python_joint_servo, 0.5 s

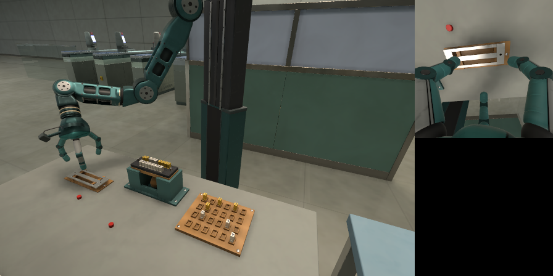R joints 13 25 76 41 -103 92, 515 -29 89, 0 0 -100, -11 -99 0, 100, tips 0 -58 153, 51 29 153, -51 29 152. Torso joints 813. Base. Camera 526 756 486, -53 -73 -43, -81 58 2
arm.servo_j([0.231, 0.435, 1.333, 0.718, -1.800, 1.613])
arm.gripper.move(0.100)
arm.move_thumb(0.000, -0.058, 0.153)
arm.move_index(0.051, 0.029, 0.153)
arm.move_middle(-0.051, 0.029, 0.152)
torso.move(0.813)
base.move(0.000, 0.000, 0.000)

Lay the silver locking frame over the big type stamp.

arm.servo_j([0.161, 0.486, 1.205, 0.709, -1.761, 1.530])
arm.move_thumb(0.000, -0.059, 0.152)
